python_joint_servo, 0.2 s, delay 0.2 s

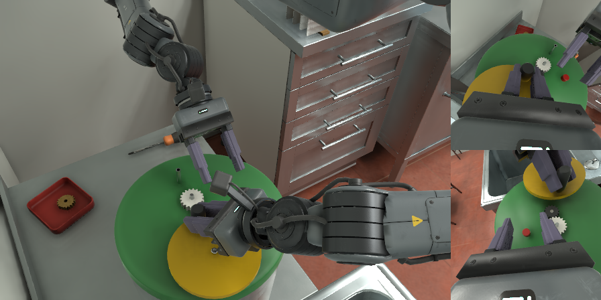R joints 26 34 -64 126 -39 -32 -130, 303 93 301, 17 80 -58, 98 -21 0, 53. L joints 23 69 -46 122 -38 5 -130, 397 154 310, 23 -77 -59, -96 -28 0, 23. Torso joints 473. Base. Camera 619 501 920, -42 -53 -74, -78 62 0
right.servo_j([0.460, 0.586, -1.114, 2.196, -0.684, -0.566, -2.261])
right.gripper.move(0.053)
left.servo_j([0.398, 1.202, -0.808, 2.136, -0.665, 0.087, -2.275])
left.gripper.move(0.023)
torso.move(0.473)
base.move(0.000, 0.000, 0.000)

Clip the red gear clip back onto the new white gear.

right.servo_j([0.445, 0.589, -1.121, 2.208, -0.665, -0.585, -2.273])
left.servo_j([0.398, 1.203, -0.808, 2.138, -0.666, 0.085, -2.275])
left.gripper.move(0.000)
